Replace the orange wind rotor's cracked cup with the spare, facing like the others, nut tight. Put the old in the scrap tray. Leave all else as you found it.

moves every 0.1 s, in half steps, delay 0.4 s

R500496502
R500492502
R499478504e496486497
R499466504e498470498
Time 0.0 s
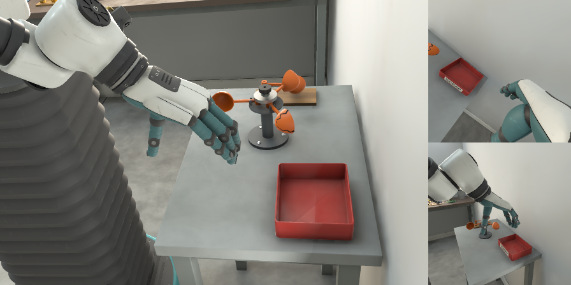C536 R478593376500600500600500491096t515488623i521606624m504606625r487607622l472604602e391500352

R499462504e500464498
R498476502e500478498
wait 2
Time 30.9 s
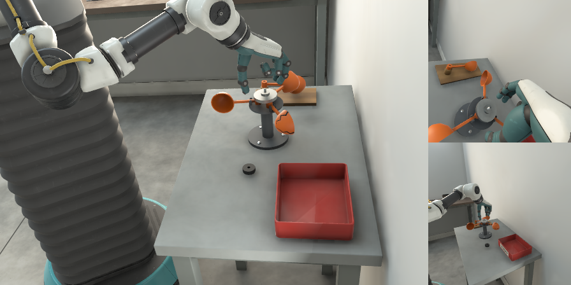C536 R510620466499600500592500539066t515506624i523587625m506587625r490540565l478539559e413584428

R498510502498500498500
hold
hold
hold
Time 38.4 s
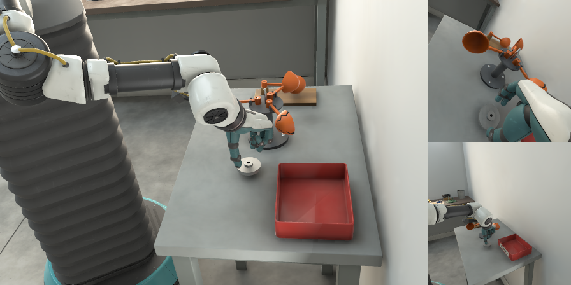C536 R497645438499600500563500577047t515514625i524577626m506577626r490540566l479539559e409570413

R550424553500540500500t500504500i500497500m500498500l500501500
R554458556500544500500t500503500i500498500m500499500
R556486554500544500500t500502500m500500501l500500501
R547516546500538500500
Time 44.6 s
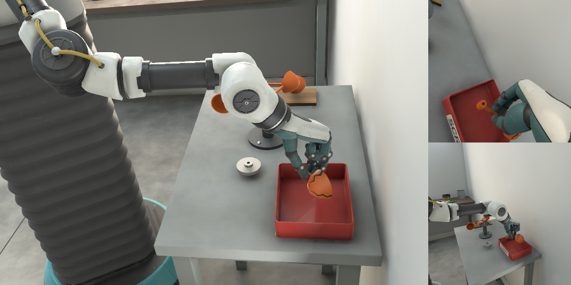C536 R526639409508597479593500536001t515537624i524553626m506554625r490542556l478541551e422576425

hold
R500508502
R501520504
R503530507
R503536507
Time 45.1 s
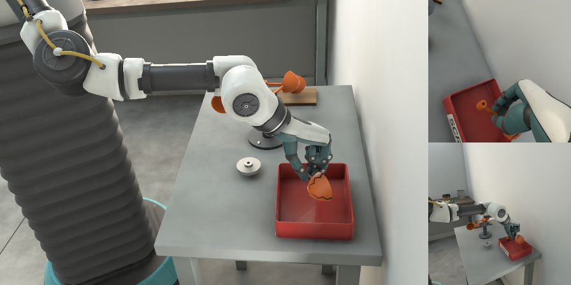C536 R525640410508597479593500536001t515537624i524553626m506554625r490542556l478541551e423577426

R501536506
R499532504
R498520502
R498510502
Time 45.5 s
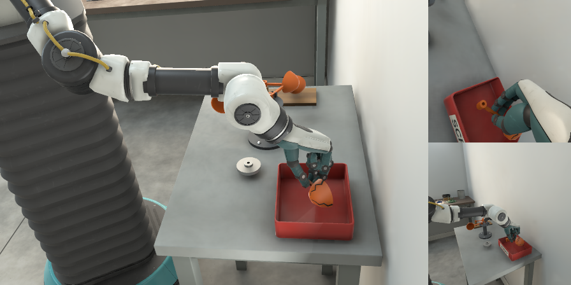C536 R526645410508597479593500536001t515537624i524553626m506554625r490542556l478541551e425578430

R496502501
hold
hold
hold
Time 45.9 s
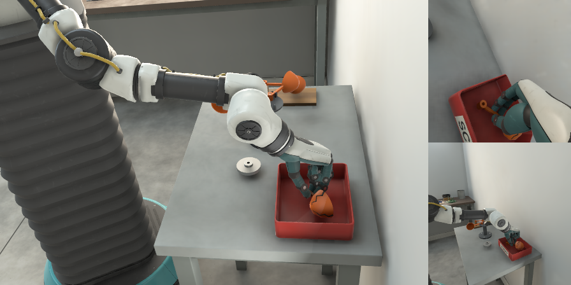C536 R527652410508597479593500536001t515537624i524553626m506554625r490542556l478541551e428580435

hold
hold
R496494501
R496492501
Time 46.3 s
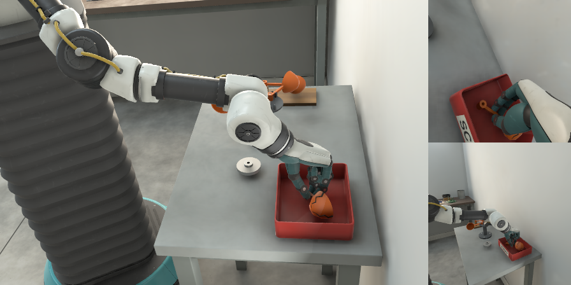C536 R526653410508597479593500536001t515537624i524553626m506554625r490542556l478541551e429580435

hold
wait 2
Rt501506498i499497499m500497498
Rt500499500i500499500m500499500
Rt500498500i500502500m500502500
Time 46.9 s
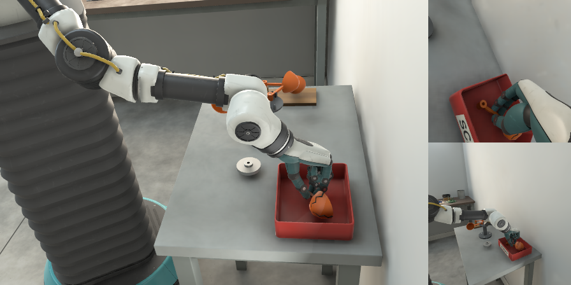C536 R526652410508597479593500536001t515537624i524553626m506554625r490542556l478541551e428580435

R498492502500498500500t500496500i500504500m500505500
R497484504t500492500i501514500m500510500r500499502l500499502
R497476504i500510500r501497503l501497503
R495468503t500497500r500499506l501498505
R496460501r500499504
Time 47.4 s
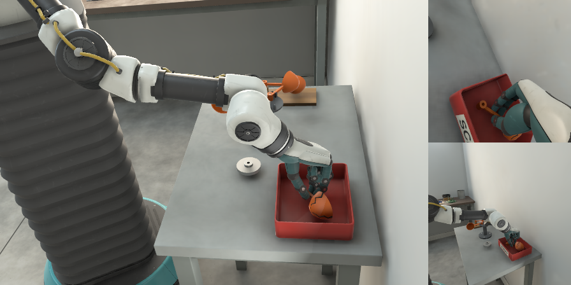C536 R526652410508597479593500536004t515535625i524554626m506555625r490542556l478541551e428580435

R496454501r500500503
R497448504r500500502l500500502
R497432516500496500500r500500502
R497420532502492500500r500500502l500500502
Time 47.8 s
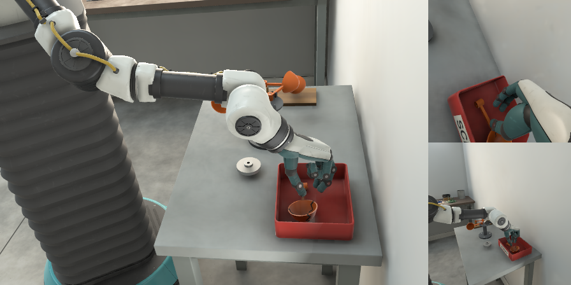C536 R526649410508597479593500536022t515528625i524565626m506564625r490540560l479539554e427579433

R496420558504484501500r500500502
R495430580506476503500r500500502l500500502
R494442596506472503500
R495454605506470503500
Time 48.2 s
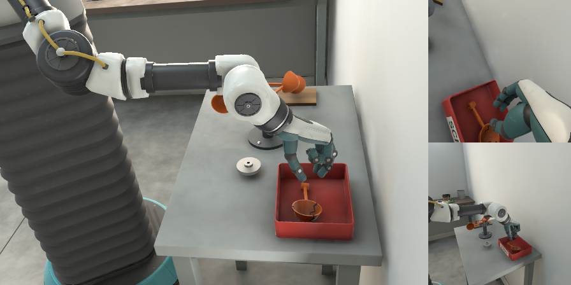C536 R526638411508597479593500537021t515529625i524565626m506565625r490540563l478539558e423577426

R494466607507470505500
R496472609507468505500
R496478609505468505500
R493484612505468505500
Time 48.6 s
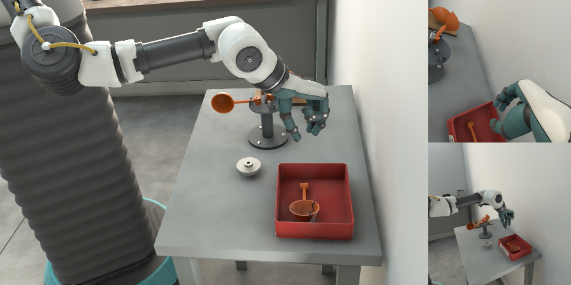C536 R526624426510598483586500551021t515529625i524565626m506565625r490540566l478539560e421573421

R494488610505468505500
R495492613505468505500
R496498611505468507500
R494504610505468507500
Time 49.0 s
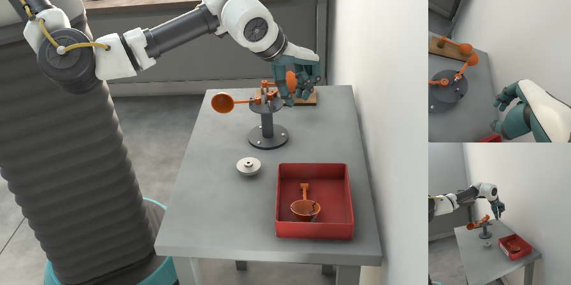C536 R525618449510599489572500569021t515529625i524565626m506565625r490540566l478539560e425578429

R494508610503468507500
R496512611503468507500
R496520607503470507500
R495528605503470507500
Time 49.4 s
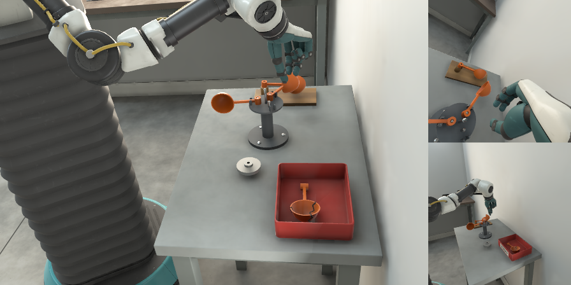C536 R524617472508600495555500584021t515529625i524565626m506565625r490540566l478539560e431584445

R493538592501474504500
R495544576501478504500
R495548552502486502500
R497544530500492500500
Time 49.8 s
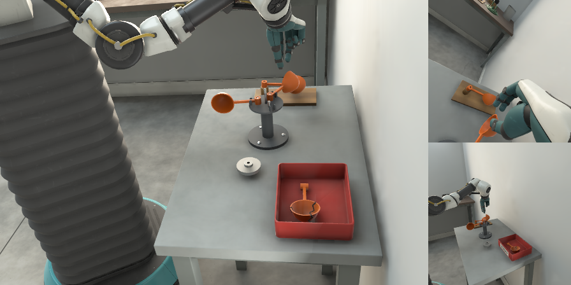C536 R523621495504600499534500594021t515529625i524565626m506565625r490540566l478539560e438585465

R496536512500496500500
R497522504
hold
hold
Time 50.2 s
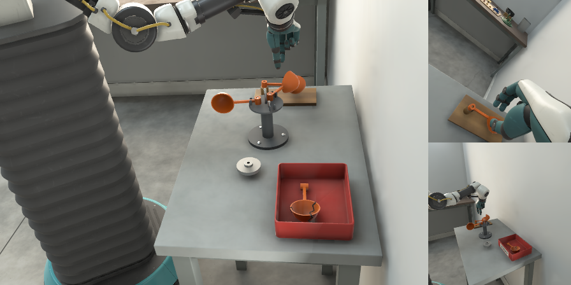C536 R523630511500600500518500598021t515529625i524565626m506565625r490540566l478539560e442583479

hold
R495508503
R495522503
R497536504
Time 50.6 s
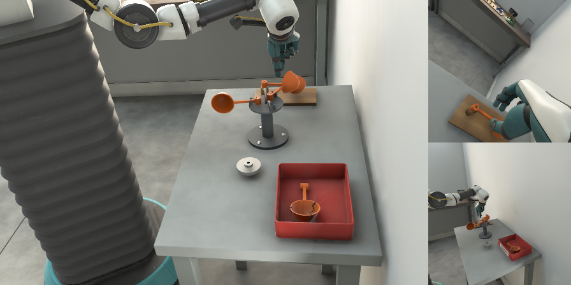C536 R522637513500600500516500599021t515529625i524565626m506565625r490540566l478539560e443582481

R497538504
R497534504
R496522501
R498510500
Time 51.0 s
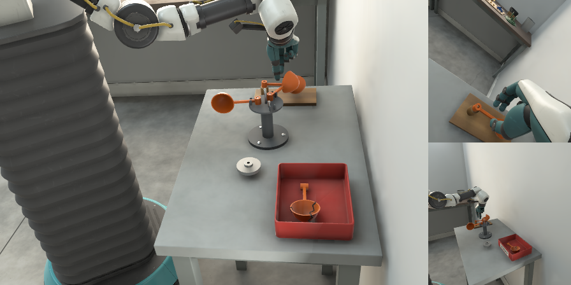C536 R522640513500600500517500599021t515529625i524565626m506565625r490540566l478539560e443582482

hold
hold
hold
R496494501t500506500i500494500m500495500
